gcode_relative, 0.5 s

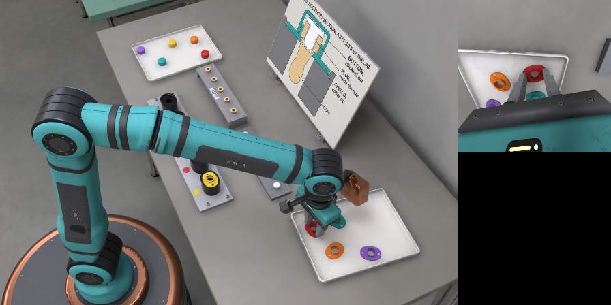R 667 -131 871, 0 0 -100, -43 90 0, 34. Camera 407 -778 2003, 6 63 -78, 99 -13 -4

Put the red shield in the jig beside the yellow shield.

G91 G1 X-0.2 Y-0.1 Z-0.6 A0.0 B0.0 C0.0 S0.0
